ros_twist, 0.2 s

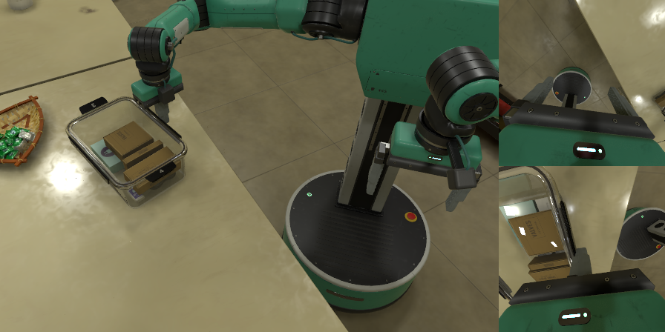R 331 -591 103, 0 0 -100, -85 53 0, 0. L 576 -43 293, 0 0 -100, 0 -100 0, 110. Camera 1029 -186 799, -65 -17 -75, -27 96 1

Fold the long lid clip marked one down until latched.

right_twist: {linear: {x: -0.043, y: 0.027, z: 0.033}, angular: {x: 0.00, y: 0.00, z: 0.00}}
right_gripper: {position: 0.000}
left_twist: {linear: {x: 0.000, y: 0.000, z: 0.000}, angular: {x: 0.00, y: 0.00, z: 0.00}}
left_gripper: {position: 0.110}
